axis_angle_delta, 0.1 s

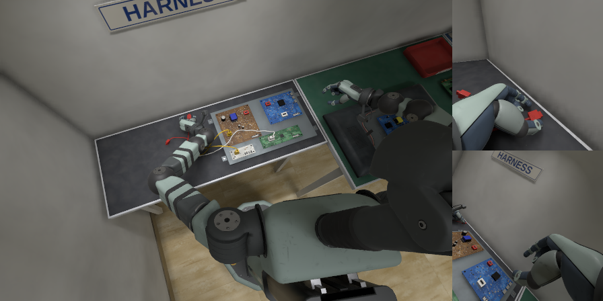R 505 -224 253, 23 45 -86, 82 38 42, 19, tips 13 17 104, 13 62 105, 5 36 62, -8 34 55. L 621 321 14, 78 -11 -61, -12 -99 4, 18, tips 13 -18 104, 13 -61 105, 5 -36 63, -8 -34 56. Base. Camera 73 224 985, 34 -6 -94, -13 -99 1

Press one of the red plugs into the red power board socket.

right position: 0.0 0.0 0.0; gripper: 1.9; thumb: 0.0 -0.1 0.1; index: 0.0 0.0 0.0; middle: 0.0 0.0 0.0; ring: 0.0 0.0 0.0
left position: -0.1 -0.1 -0.5; rotation: -0.65 -0.18 -0.74 0.7; gripper: 1.8; thumb: 0.0 0.0 0.0; index: 0.0 0.0 0.0; middle: 0.0 0.1 0.0; ring: 0.0 0.0 0.0
base: 0.0 0.0 0.0
